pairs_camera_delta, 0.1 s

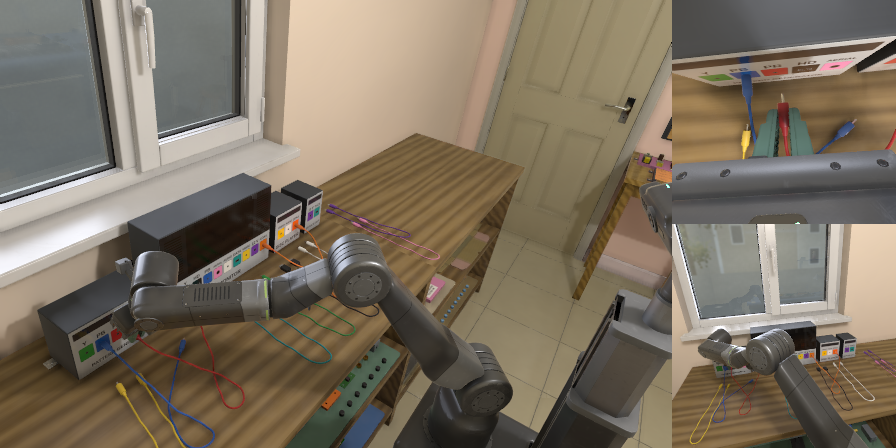R -424 232 990, -44 62 65, 56 -38 73, 10. Base. Camera 851, 11 -85 -52

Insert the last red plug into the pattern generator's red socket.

position x=-23 y=+14 z=+14 rotation rx=+0.1 ry=-0.4 rz=-0.3 grip=-10 | base forward=+0 left=+0 turn_left=+0.0
